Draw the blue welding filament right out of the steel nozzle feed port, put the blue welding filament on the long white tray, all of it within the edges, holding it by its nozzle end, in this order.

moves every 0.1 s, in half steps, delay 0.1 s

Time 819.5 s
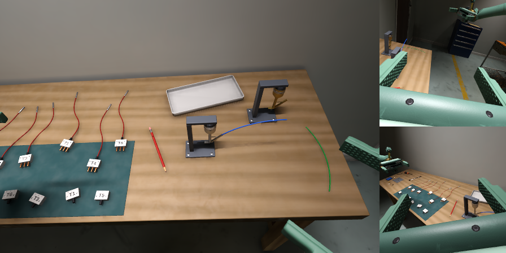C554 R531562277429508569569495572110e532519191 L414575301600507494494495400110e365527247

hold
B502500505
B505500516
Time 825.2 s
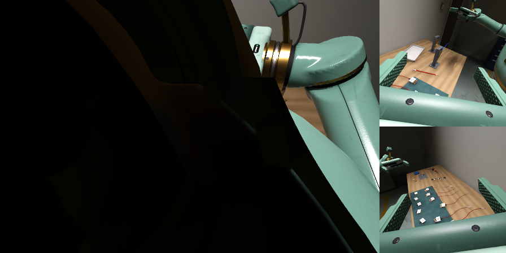C554 R494562333406508533533494594110e543565243 L379575305593508536536495407110e348583218

Re506536507 Le484538502
Re507536509 Le485538504
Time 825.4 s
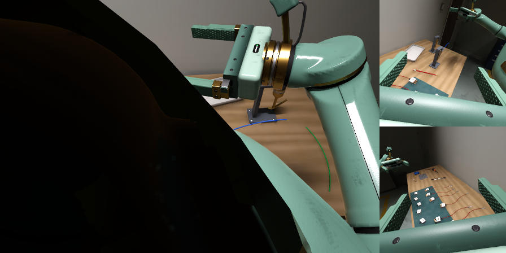C554 R494562333406508533533494594110e544568244 L379575305593508536536495407110e347587218

Re507536509 Le485538506
Re507536509 Le485536506
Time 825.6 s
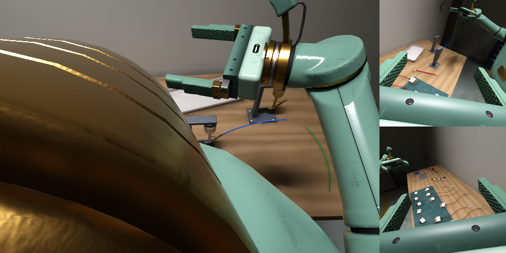C554 R494562333406508533533494594110e545572244 L379575305593508536536494407110e345591219

R499500498e507536510 Le484536509
Re507536510 Le484538509
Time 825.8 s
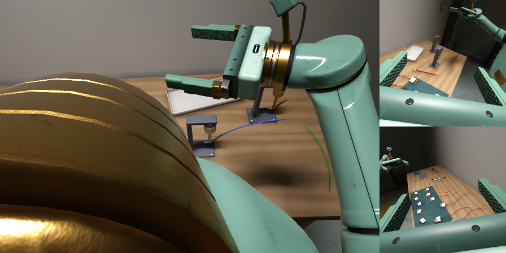C554 R494562333406508533533494594110e546576245 L379575305593508536536495407110e343595219

Re508536512 Le484538511
Re506532513 Le484534511
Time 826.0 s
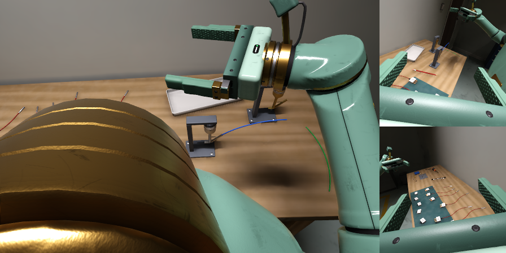C554 R494562333406508533533494594110e546579246 L379575305593508536536495407110e341598221

R500500500501498502500e505526511 Le488526508
Re505522509 L498500501e490522507
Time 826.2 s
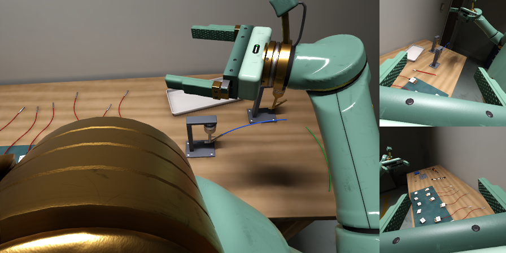C554 R494562333406508533533494594110e547583247 L379575305593508536536494407110e340602222

Re504520507 Le490520507
Re504518507 Le491520507
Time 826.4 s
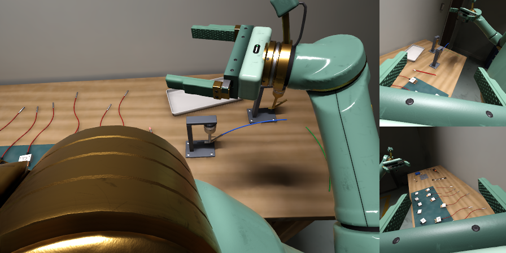C554 R494562333406507533532495595110e548585248 L379575306593508536536495407110e338604223

Re504516505 Le491518505
L500502500500498500500
